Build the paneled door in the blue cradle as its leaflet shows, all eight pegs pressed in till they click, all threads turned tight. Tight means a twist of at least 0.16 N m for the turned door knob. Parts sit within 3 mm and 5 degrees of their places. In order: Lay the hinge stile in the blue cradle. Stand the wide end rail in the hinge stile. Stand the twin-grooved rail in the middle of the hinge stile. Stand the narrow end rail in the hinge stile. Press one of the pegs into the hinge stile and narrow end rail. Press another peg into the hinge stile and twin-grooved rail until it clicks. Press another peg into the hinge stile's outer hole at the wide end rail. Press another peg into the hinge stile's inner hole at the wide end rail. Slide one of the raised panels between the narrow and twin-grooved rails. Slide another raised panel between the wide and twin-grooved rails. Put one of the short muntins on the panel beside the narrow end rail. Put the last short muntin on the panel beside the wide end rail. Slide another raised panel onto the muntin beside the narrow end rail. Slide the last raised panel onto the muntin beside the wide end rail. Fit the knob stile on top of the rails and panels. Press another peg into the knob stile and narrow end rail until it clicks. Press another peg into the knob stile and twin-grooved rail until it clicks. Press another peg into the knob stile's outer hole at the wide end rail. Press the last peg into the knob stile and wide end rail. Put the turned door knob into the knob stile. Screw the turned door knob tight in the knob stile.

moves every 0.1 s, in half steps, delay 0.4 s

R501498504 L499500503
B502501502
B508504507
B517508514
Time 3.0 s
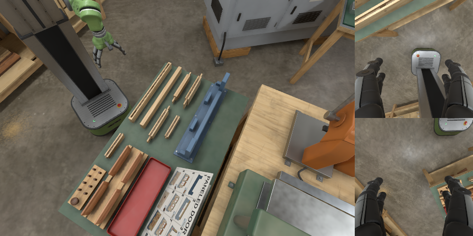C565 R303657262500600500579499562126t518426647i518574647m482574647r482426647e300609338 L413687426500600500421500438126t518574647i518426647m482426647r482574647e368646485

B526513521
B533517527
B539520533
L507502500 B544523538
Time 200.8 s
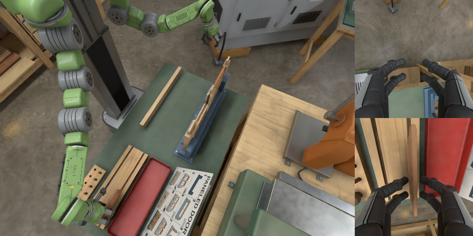C565 R424725242511599494588487454022t519481647i518520646m482520646r482480646e406661322 L556701472535593510582475449034t518525647i518475646m482475646r482525646e464675474

R500494503t500500499m500501500r500504500
R500474503t500503499i500498499m500498499r500501500
R500450503t500517494i500478491m500478491r500519491
R500430503t500528485i500462478m500461478r500535478
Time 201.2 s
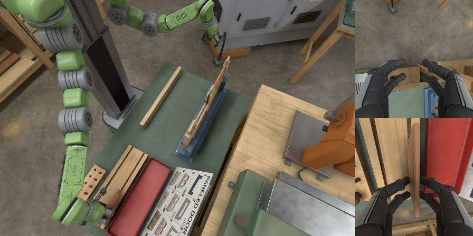C565 R424726242512599494588487454014t519486647i518516647m482516647r482485646e406661322 L555701472535593510582475449034t518525647i518475646m482475646r482525646e464675474

R498426504t500532478i500457468m500457468r500541468
R500446503t500529481i500462474m500462474r500537473
R500478503t500526483i500466478m500467478r500534476
Rt500525485i500468480m500468480r500533478
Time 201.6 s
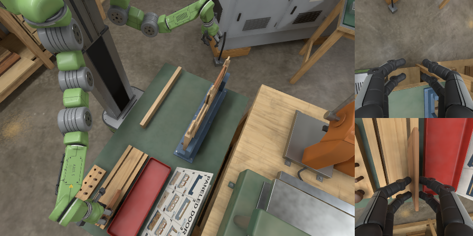C565 R424723241511599494588487454012t519488646i518516646m482516646r482487646e406659322 L556701472535593510582475449034t518525647i518475646m482475646r482525646e464675474

Rt500524485i500469481m500470481r500532479
R500496503t500523486i500470482m500471482r500531480e502488499 Le503500500
R500486503m500471483r500530481e502480499 L500490503e503492500
R498472504i500471483e502472499 L498476504e502478499
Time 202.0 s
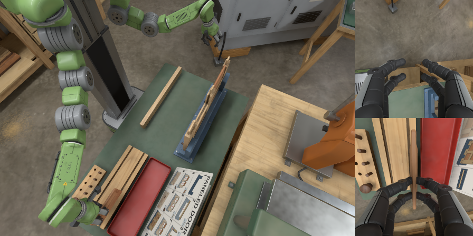C565 R424711242512599493588487454001t519492645i518509644m482509644r482492644e406656322 L556701472535593510582475449034t518525647i518475646m482475646r482525646e464675474

R498466504e502470499 L498470504e502470499
R498472504e500474497 L500476503e502474499
Rt500522487m500472484r500529482
hold
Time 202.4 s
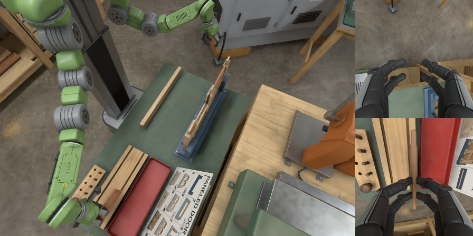C565 R424710242511599494588487454002t519492645i518510644m482509644r482492644e406654322 L556700472535593510582475449034t518525647i518475646m482475646r482525646e464674474

hold
Ri500472484
L498498504
R501494504
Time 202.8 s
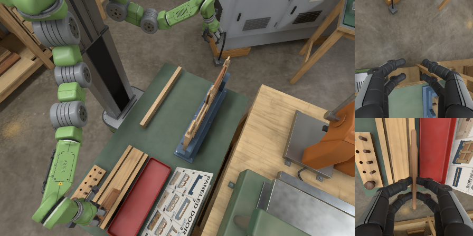C565 R424705242511599494588487454002t519492645i518510644m482509644r482492644e406649322 L556696472535593510582475449034t518525647i518475646m482475646r482525646e464670474

R509488511
R520480522501500502500
R535472536
R546462548501500502500
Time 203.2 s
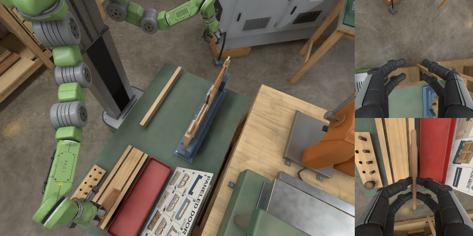C565 R424706242511599494588487454002t519492645i518510644m482509644r482492644e406649322 L556696472535593510582475449034t518525647i518475646m482475646r482525646e464670474

R558452559504500502500
R567444564
R570440567
R568440566m500473484
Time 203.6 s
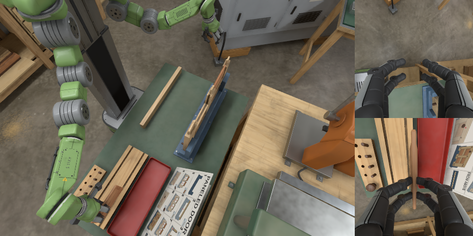C565 R427703245511599494588488454002t519492645i518510644m482509644r482492644e408650325 L555696472535593510582475449034t518525647i518475646m482475646r482525646e464670474

R570438564
R570436564504498499500
R570436564
R569436563503500497500
